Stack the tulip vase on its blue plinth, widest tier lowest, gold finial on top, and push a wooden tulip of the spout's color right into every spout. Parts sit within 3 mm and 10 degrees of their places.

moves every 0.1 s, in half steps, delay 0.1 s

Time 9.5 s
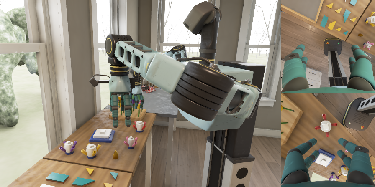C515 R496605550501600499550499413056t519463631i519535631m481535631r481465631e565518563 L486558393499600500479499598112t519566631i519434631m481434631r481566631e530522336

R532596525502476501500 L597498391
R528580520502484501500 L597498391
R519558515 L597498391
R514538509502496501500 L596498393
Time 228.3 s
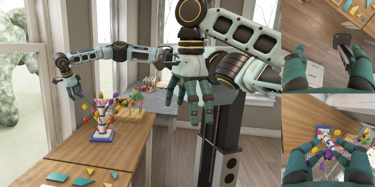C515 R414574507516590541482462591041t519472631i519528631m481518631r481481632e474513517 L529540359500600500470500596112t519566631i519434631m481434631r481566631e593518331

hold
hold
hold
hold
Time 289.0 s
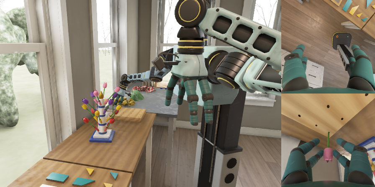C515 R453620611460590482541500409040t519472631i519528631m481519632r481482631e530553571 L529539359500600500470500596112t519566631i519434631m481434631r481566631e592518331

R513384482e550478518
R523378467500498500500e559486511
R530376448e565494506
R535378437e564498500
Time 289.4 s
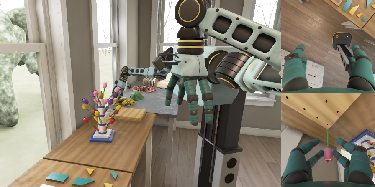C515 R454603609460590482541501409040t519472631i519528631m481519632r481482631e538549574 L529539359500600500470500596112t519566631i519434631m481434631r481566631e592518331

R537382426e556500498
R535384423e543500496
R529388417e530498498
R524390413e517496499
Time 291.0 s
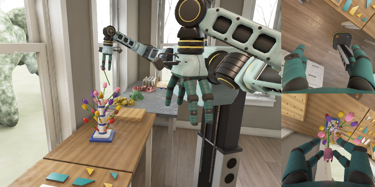C515 R446540547493600493514494401040t519472631i519528631m481519632r481482631e515517574 L529539359500600500471500596112t519566631i519434631m481434631r481566631e592518331

R383532434514530466500
R388548446515530469500
R402564460513526475500
R424572471512520481500
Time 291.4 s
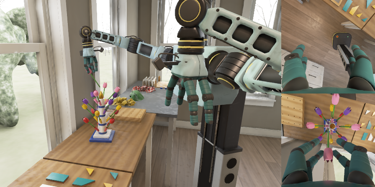C515 R426544535515599500495501400040t519472631i519528631m481519632r481482631e490505554 L529539359500600500470500596112t519566631i519434631m481434631r481566631e592518331

R453572485509514489500
R479564496
R496546502
R504528505
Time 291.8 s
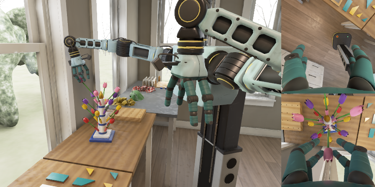C515 R416556531526597504485508401040t519472631i519528631m481519632r481482631e478509535 L529540358500600500470500596112t519566631i519434631m481434631r481566631e593518331

hold
R503504502
hold
hold
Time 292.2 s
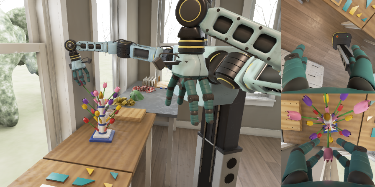C515 R416560531525597504485508401040t519472631i519528631m481519632r481482631e479511536 L530539359500600500470500596112t519566631i519434631m481434631r481566631e592518331

hold
hold
hold
hold
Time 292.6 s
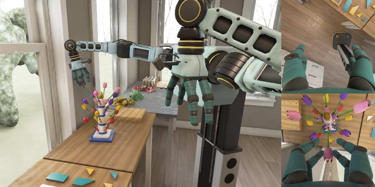C515 R416560531525597504485508401040t519472631i519528631m481519632r481482631e479511536 L529540359500600500470500596112t519566631i519434631m481434631r481566631e592518331

hold
R503500502
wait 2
R506500502498502499500
R506502502
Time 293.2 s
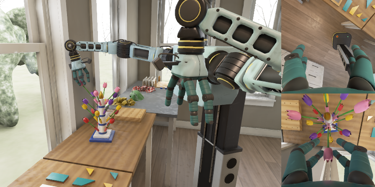C515 R416560532525597504485508401040t519472631i519528631m481519632r481482631e479511536 L529540359500600500470500596112t519566631i519434631m481434631r481566631e592518331

R511508502
R513514501
R522522499
R526526500
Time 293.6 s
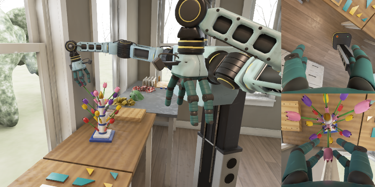C515 R417561532525597503485507401040t519472631i519528631m481519632r481482631e479511538 L529540359500600500470500596112t519566631i519434631m481434631r481566631e592518331

R527526498
R523524501
R517518499
R512512500
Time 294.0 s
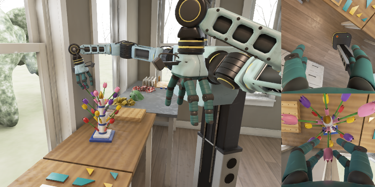C515 R421566531525597504485508401040t519472631i519528631m481519632r481482631e482512544 L530539359500600500470500596112t519566631i519434631m481434631r481566631e592518331

R507506500
hold
R504500500
hold
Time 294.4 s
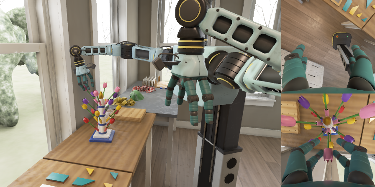C515 R422568531525597503485507401040t519472631i519528631m481519632r481482631e483513546 L529540359500600500470500596112t519566631i519434631m481434631r481566631e592518331

hold
Rm500510500r500491500
Rm500512500r500488500
Rm500512500r500488500
Rm500509499r500490499
Rm500502499r500498500
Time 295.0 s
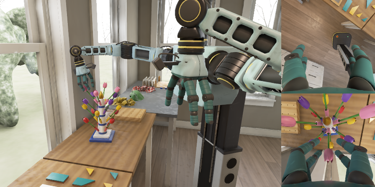C515 R422568531525597503485507401040t519472631i519528631m481528632r481473631e483513546 L529539359500600500470500596112t519566631i519434631m481434631r481566631e592518331

Rm500498499r500501500
Rm500497500
Rr500502500
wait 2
R500484500t500491500i500509500m500508500r500492500
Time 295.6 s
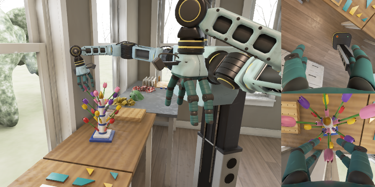C515 R422568531525597503485507401040t519472631i519528631m481529631r481471631e483513546 L529539359500600500470500596112t519566631i519434631m481434631r481566631e592518331

R496466500
R487434499
R479410496
R477398495
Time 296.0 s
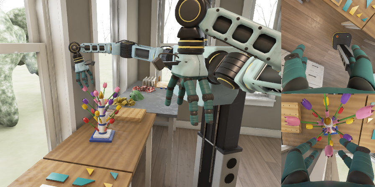C515 R420561531525597503484507401057t519463631i519536631m481536631r481464631e482511544 L529539359500600500470500596112t519566631i519434631m481434631r481566631e592518331

R477402495
R483422497501500498500
R490440496
R496460495e481496410
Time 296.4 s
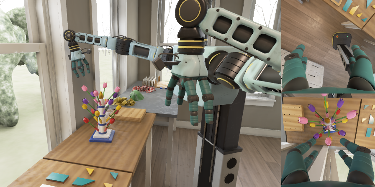C515 R416545531526597503484507401058t519463631i519537631m481536631r481464631e478506531 L529540359500600500470500596112t519566631i519434631m481434631r481566631e592518331

R500476496502500501500e489498439
R503488499e496502469
Re498504489
hold
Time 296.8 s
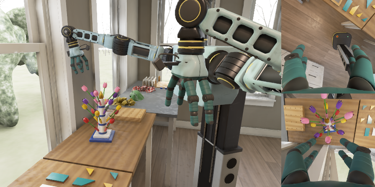C515 R415541530525597503484507402058t519463631i519537631m481536631r481464631e476505520 L530540359500600500470500596112t519566631i519434631m481434631r481566631e593518331

hold
R504500500
hold
hold
hold
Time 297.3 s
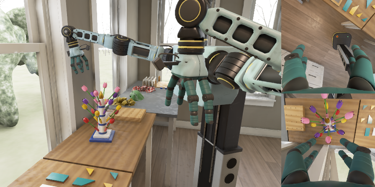C515 R415541530525597503484507402058t519463631i519537631m481536631r481464631e476505519 L529540359500600500470500596112t519566631i519434631m481434631r481566631e592518331

hold
hold
hold
hold
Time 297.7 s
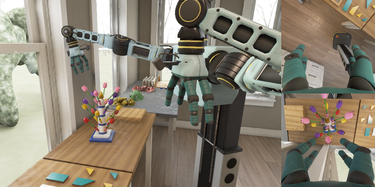C515 R415541530525597503484507402058t519463631i519537631m481536631r481464631e476505519 L529540359500600500470500596112t519566631i519434631m481434631r481566631e592518331

hold
hold
hold
hold
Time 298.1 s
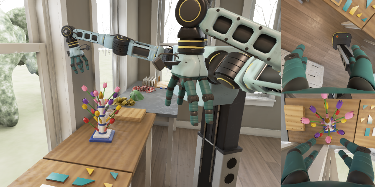C515 R415541530525597503484508402058t519463631i519537631m481536631r481464631e476505519 L529540359500600500470500596112t519566631i519434631m481434631r481566631e592518331

done
